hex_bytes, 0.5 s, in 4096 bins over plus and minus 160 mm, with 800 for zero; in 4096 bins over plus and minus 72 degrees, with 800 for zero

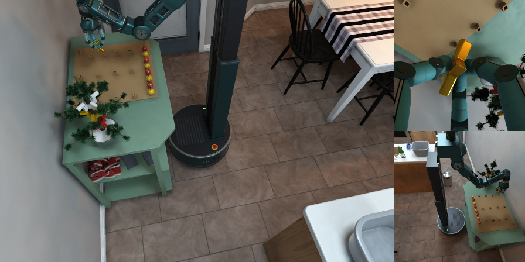R -500 924 1097, 5 97 -24, 50 -23 -84, 8, tips 0 -19 152, 8 5 150, -8 5 151. Base. Camera 2048, 2 85 53, 100 -2 0

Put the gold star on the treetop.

4E5CB86057B17B354AFFF80080080080080080080C8007FF800800800
